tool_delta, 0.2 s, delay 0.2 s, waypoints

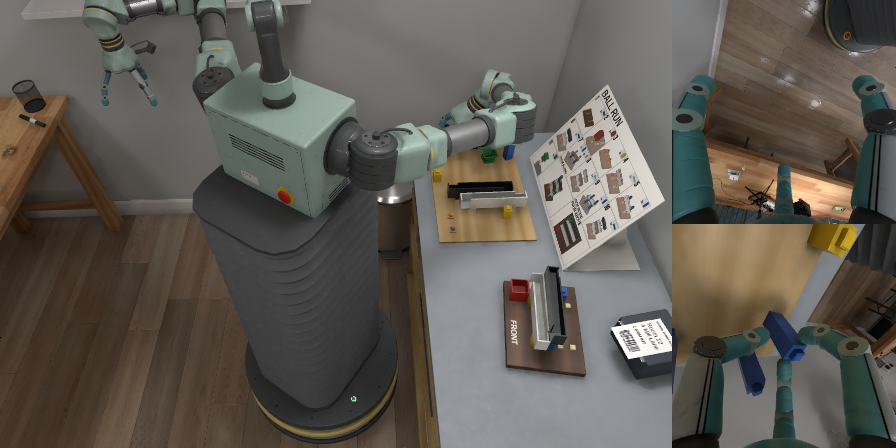R 250 1103 1231, -51 86 8, -85 -51 14, 36, tips 0 -26 146, 22 13 147, -23 13 146. L -642 891 1269, 0 100 0, 81 0 -58, 142, tips 0 82 147, 71 -41 147, -71 -41 147. Base. Camera 1170, -5 77 64, 100 7 0

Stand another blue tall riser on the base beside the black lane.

R500500500500500500492t500504501i495497500m503498501 L500500500500500500500 B500501501
